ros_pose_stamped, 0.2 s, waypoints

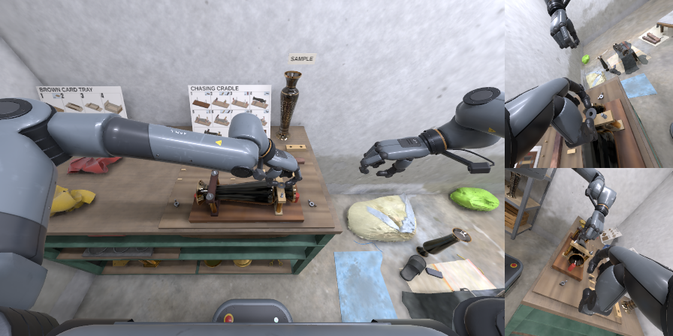R 462 -353 221, 5 23 -97, 17 96 24, 17, tips 17 23 107, 26 70 109, 6 44 75, -13 40 66. L 446 -90 187, -1 0 -100, -28 96 1, 9, tips 17 -28 108, 25 -62 109, 6 -45 65, -13 -42 58. Base. Head 0 47. Camera 130 -1 600, 68 0 -73, 0 -100 0
right_pose: {position: {x: 0.4621, y: -0.3530, z: 0.2207}, orientation: {x: 0.086, y: 0.989, z: 0.119, w: 0.016}}
right_gripper: {position: 0.0174}
right_thumb: {thumb_x: 0.0171, thumb_y: 0.0229, thumb_z: 0.1072}
right_index: {index_x: 0.0261, index_y: 0.0702, index_z: 0.1088}
right_middle: {middle_x: 0.0056, middle_y: 0.0436, middle_z: 0.0752}
right_ring: {ring_x: -0.0131, ring_y: 0.0403, ring_z: 0.0665}
left_pose: {position: {x: 0.4463, y: -0.0897, z: 0.1871}, orientation: {x: 0.141, y: -0.990, z: -0.003, w: 0.007}}
left_gripper: {position: 0.0087}
left_thumb: {thumb_x: 0.0171, thumb_y: -0.0282, thumb_z: 0.1077}
left_index: {index_x: 0.0253, index_y: -0.0619, index_z: 0.1089}
left_middle: {middle_x: 0.0056, middle_y: -0.0448, middle_z: 0.0651}
left_ring: {ring_x: -0.0134, ring_y: -0.0419, ring_z: 0.0582}
base: {forward: 0.0000, left: 0.0000, turn_left: 0.000}
head: {pan: 0.001, tilt: 0.821}

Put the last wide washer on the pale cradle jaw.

right_pose: {position: {x: 0.4621, y: -0.3523, z: 0.2210}, orientation: {x: 0.086, y: 0.989, z: 0.119, w: 0.016}}
right_thumb: {thumb_x: 0.0172, thumb_y: 0.0231, thumb_z: 0.1076}
right_index: {index_x: 0.0262, index_y: 0.0702, index_z: 0.1087}
right_middle: {middle_x: 0.0056, middle_y: 0.0438, middle_z: 0.0745}
right_ring: {ring_x: -0.0133, ring_y: 0.0404, ring_z: 0.0664}
left_pose: {position: {x: 0.4424, y: -0.0979, z: 0.1699}, orientation: {x: 0.133, y: -0.991, z: 0.000, w: 0.008}}
left_gripper: {position: 0.0000}
left_thumb: {thumb_x: 0.0181, thumb_y: -0.0317, thumb_z: 0.1064}
left_index: {index_x: 0.0253, index_y: -0.0579, index_z: 0.1078}
left_middle: {middle_x: 0.0056, middle_y: -0.0449, middle_z: 0.0651}
left_ring: {ring_x: -0.0132, ring_y: -0.0411, ring_z: 0.0589}
base: {forward: -0.0002, left: 0.0000, turn_left: 0.000}
